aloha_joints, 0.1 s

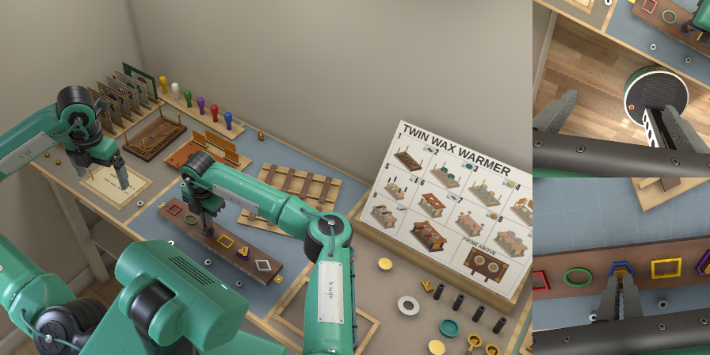R joints 89 -12 -87 68 -93 92 -88, 542 218 66, 0 0 -100, -20 -98 0, 6. L joints 133 74 -96 117 -62 115 -132, 404 397 314, 0 0 -100, 0 -100 0, 110. Torso joints 550. Base. Camera -198 -264 1166, 63 26 -73, 37 -93 -1
[2.316, 1.293, -1.670, 2.034, -1.086, 2.011, -2.299, 1.00, 1.547, -0.216, -1.522, 1.188, -1.617, 1.612, -1.535, 0.06, 0.550, 0.000, 0.000, 0.000]

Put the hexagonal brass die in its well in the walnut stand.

[2.316, 1.293, -1.670, 2.034, -1.086, 2.011, -2.299, 1.00, 1.543, -0.216, -1.526, 1.192, -1.619, 1.609, -1.535, 0.00, 0.550, 0.000, 0.000, 0.000]
